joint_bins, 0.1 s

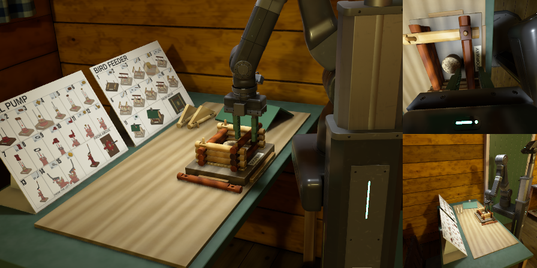R joints -88 29 127 0 24 112, 133 263 111, 0 0 -100, -39 -92 0, 40. Torso joints 443. Base. Camera -1163 256 669, 92 10 -39, 8 -100 -6

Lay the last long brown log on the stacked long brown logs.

128 122 126 130 135 124 93 128 128 128 128
